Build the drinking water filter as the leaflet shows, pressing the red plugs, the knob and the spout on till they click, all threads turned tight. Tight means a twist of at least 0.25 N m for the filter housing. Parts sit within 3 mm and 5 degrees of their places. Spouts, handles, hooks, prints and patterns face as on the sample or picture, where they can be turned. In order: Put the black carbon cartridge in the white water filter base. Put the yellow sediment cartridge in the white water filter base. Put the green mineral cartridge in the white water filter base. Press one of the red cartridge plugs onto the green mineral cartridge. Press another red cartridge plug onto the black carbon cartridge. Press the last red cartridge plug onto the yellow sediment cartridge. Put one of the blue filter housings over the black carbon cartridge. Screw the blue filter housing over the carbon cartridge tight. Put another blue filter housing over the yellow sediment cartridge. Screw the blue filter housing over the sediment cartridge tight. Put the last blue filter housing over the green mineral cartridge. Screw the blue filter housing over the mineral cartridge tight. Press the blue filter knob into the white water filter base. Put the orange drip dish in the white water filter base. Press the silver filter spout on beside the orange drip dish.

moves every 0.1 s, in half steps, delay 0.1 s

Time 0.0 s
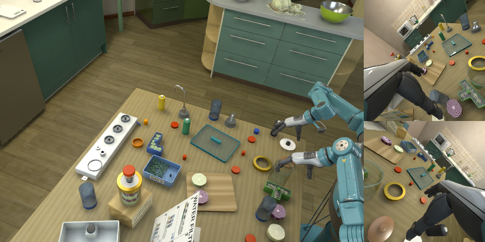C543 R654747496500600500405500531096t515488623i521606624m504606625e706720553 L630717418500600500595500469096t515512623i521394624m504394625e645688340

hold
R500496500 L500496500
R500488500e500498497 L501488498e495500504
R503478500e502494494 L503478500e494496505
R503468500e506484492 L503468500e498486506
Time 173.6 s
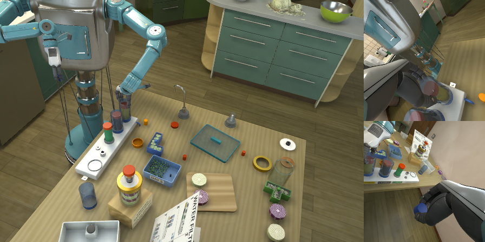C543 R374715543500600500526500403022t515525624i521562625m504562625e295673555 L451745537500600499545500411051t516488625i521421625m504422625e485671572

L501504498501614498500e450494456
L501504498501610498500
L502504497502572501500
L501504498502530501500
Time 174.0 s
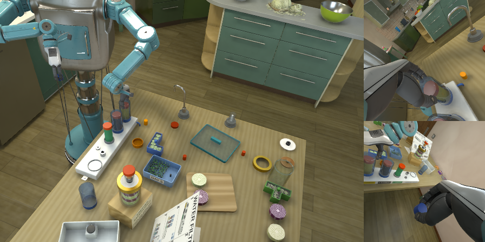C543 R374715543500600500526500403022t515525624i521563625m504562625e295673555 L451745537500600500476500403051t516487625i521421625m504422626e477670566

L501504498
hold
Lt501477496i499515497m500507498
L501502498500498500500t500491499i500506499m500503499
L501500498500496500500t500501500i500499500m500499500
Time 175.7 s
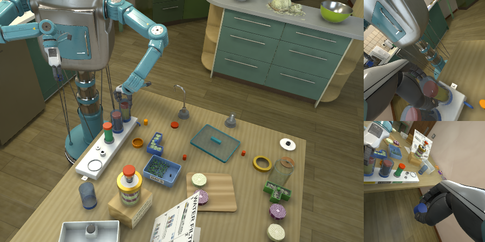C543 R374715542500600500526500403022t515525624i521563625m504562625e295673555 L451746537501600500579499439064t515493624i521414625m504414626e490671577

L499498502499396502500
L499500502500396500500
L499500502500398500500
Rt501515497i500490497 L500500500498404499500
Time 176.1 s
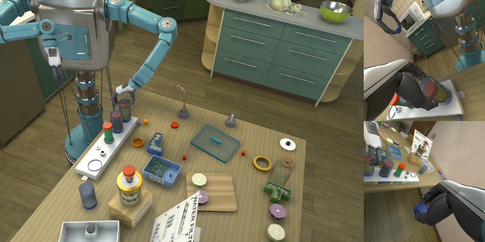C543 R374715542500600500526500403022t515525624i521563625m504562625e295673555 L451746537501600501599499512064t515493624i521414625m504414626e500669593

L498500499497416500500e521484552
L497500500499430502500
L497498500500436503500
L500500500499438502500
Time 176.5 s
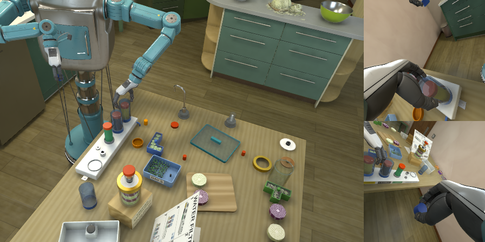C543 R374715542500600500526500403022t515525624i521563625m504562625e295673555 L451746537501600501572499569064t515493624i521414625m504414626e505667606

L498500499500440500500
L498500499500438500500
L500500497500436500500
L501500498500426500500
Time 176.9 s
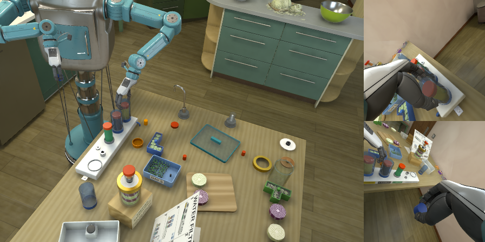C543 R374715542500600500526500403022t515525624i521563625m504562625e295673555 L450746537501600501535499594064t515493624i521414625m504414626e506668607

L502500497498414499500
L501498496497402500500
L500498497497396500500e468522424
L500500497498394499500
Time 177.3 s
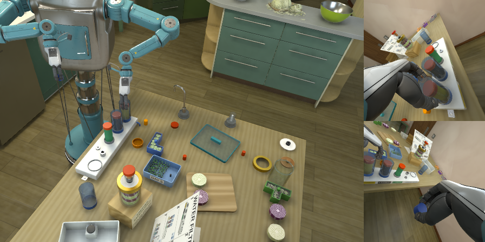C543 R374715543500600500526500403022t515525624i521563625m504562625e295673555 L450745537500600500468500595064t515493624i521414625m504414626e502672597

L502500497501394498500
L501500498501394498500
L502500501501392498500e441526426
L500502503501392498500
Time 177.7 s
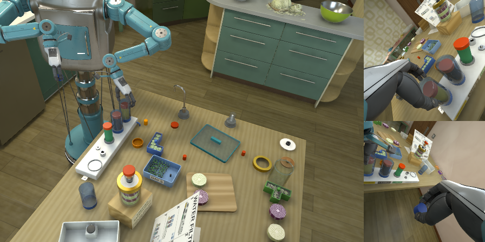C543 R374715542500600500526500403022t515525624i521563625m504562625e295673555 L451745537500600500411500545064t515493624i521414625m504414626e491678580

L500500500501394498500
L499502502501418498500e461514465
L500500500500458500500
L500500500
